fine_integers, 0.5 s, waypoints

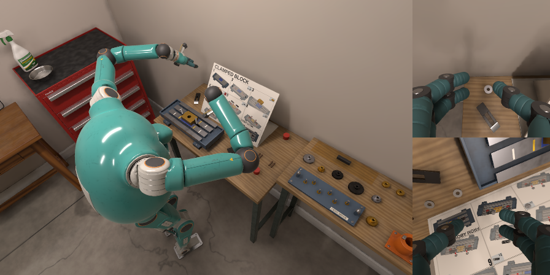R 467 -16 177, 30 18 -94, 9 97 22, 46, tips 0 -32 145, 12 31 146, -12 31 146. L 559 395 226, 69 8 -72, 12 -99 0, 30, tips 0 24 145, 12 -23 146, -12 -23 146. Base. Camera 5 -710 1066, 28 56 -78, 82 -56 -11
46678,-1642,17674,1785,28228,2919,4551,0,-3158,14526,1151,3109,14641,-1151,3097,14632,55861,39483,22626,-28694,-1662,-11538,2985,0,2372,14526,1151,-2334,14621,-1151,-2313,14632,0,0,0

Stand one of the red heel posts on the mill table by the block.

50662,-9048,17857,9903,26449,5099,4583,0,-3171,14551,1152,3146,14647,-1151,3133,14638,55864,39513,22656,-28689,-1665,-11535,3001,0,2367,14532,1152,-2344,14615,-1152,-2324,14627,-6,-9,0
